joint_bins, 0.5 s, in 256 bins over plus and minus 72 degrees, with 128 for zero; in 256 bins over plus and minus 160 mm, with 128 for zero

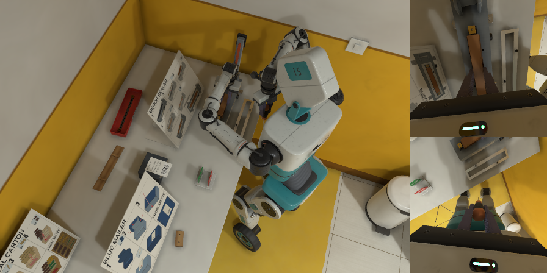R joints 115 11 -74 115 126 -98 -62, 225 -9 298, -9 -5 -100, -15 -99 6, 29. L joints 82 2 -85 70 -99 93 5, 489 -35 83, 0 1 -100, -89 -46 -1, 27. Torso joints 330. Base. Camera -258 925 1788, 33 -37 -87, -69 -72 4

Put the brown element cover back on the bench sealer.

128 128 128 128 128 128 128 0 127 128 127 128 127 127 128 89 128 128 128 128
